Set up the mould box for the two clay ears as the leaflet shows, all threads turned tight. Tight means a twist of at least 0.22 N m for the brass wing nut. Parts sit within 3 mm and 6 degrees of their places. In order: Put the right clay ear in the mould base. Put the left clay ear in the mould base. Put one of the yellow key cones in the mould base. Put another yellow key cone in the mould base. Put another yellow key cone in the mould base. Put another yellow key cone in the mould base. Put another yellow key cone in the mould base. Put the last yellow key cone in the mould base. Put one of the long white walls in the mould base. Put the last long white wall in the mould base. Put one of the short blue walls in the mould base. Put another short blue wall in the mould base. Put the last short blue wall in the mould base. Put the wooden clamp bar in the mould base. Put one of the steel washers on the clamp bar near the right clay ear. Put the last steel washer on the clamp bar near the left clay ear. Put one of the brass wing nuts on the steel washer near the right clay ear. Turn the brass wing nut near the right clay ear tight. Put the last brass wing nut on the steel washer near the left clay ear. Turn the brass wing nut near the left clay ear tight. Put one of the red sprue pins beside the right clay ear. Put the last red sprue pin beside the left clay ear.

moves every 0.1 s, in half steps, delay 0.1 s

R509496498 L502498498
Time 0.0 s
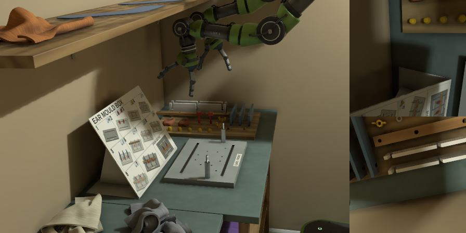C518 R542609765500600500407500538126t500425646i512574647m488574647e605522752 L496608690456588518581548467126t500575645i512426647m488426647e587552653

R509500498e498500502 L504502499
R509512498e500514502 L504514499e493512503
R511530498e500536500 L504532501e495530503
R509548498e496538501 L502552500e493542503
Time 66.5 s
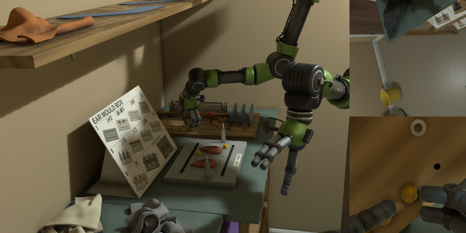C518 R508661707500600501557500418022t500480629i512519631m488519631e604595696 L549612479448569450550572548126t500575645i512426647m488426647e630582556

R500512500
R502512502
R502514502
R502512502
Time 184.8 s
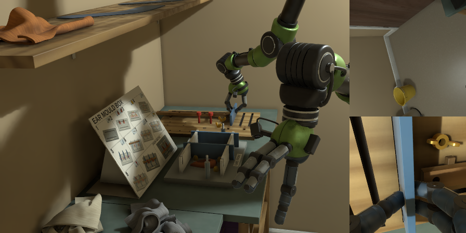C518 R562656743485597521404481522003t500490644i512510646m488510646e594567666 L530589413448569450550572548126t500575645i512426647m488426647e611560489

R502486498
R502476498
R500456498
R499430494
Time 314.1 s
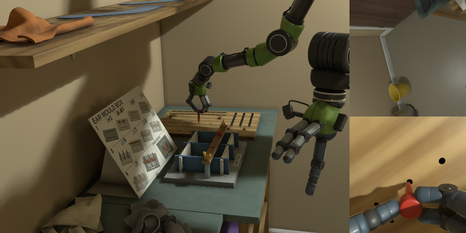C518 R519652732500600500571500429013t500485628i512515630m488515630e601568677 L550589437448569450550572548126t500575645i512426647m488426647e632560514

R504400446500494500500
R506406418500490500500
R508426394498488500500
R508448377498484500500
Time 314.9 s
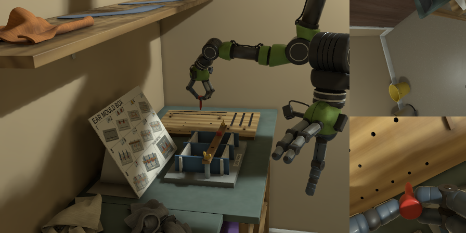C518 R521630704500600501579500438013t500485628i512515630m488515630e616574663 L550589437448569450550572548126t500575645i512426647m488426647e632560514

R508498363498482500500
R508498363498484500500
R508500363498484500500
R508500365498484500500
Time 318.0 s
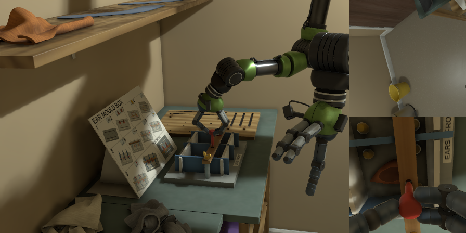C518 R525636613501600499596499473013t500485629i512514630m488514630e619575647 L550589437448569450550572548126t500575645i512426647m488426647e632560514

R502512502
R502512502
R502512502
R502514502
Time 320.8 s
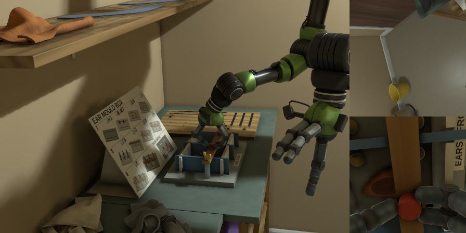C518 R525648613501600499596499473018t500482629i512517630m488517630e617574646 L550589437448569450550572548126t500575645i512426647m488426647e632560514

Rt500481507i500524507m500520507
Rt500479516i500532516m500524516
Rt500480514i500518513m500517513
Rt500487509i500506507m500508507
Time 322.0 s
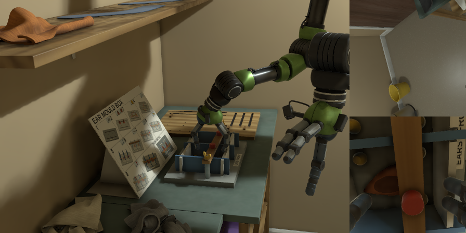C518 R524647613502600499596498473080t500451645i512547647m488548647e616574646 L550589437448569450550572548126t500575645i512426647m488426647e632559514

R506490501m500500499
R506468501i500505500m500497499
R508434500
R513402498i500499499m500498500
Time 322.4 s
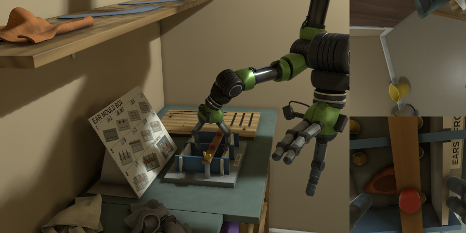C518 R525644613502600499596498473082t500451645i512550648m488550646e617574647 L550589436448569450550572548126t500575645i512426647m488426647e632560514

R527386495i500498499
R547386491i500498499
R573406482i500499499
R597434474
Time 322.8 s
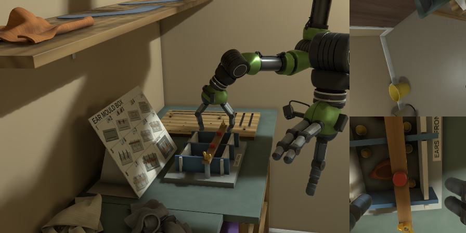C518 R529626611501600499596499473081t500451645i512548647m488548646e621575648 L551589437448569450550572548126t500575645i512426647m488426647e632560514

R612466469
R614492469
R594510476
R568518485
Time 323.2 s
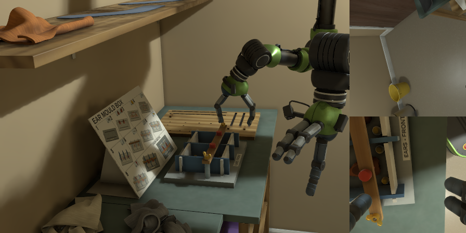C518 R547621606500600499596499473081t500451645i512548646m488548646e631576653 L551589437448569450550572548126t500575645i512426647m488426647e632560514

R538516493
R519510498
hold
hold
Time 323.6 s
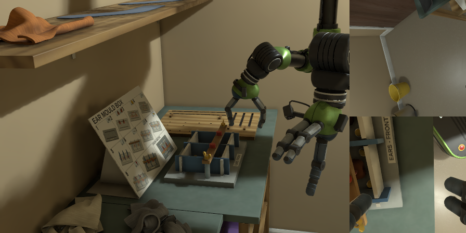C518 R553623605501600499596499473081t500451645i512548646m488548646e636576656 L550589437448569450550572548126t500575645i512426647m488426647e632559514

hold
hold
hold
hold
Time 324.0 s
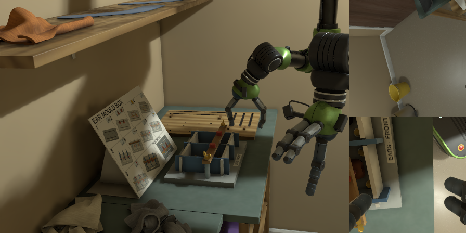C518 R554623604501600499596499473081t500451645i512548646m488548646e636576656 L550589437448569450550572548126t500575645i512426647m488426647e632559514

hold
hold
hold
hold
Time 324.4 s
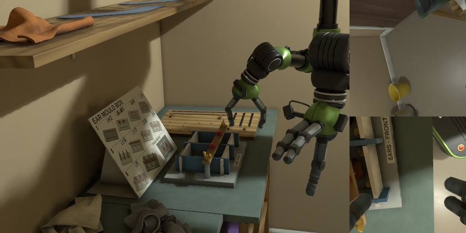C518 R554623604501600499596499473081t500451645i512548646m488548646e636576656 L551589437448569450550572548126t500575645i512426647m488426647e632559514

done
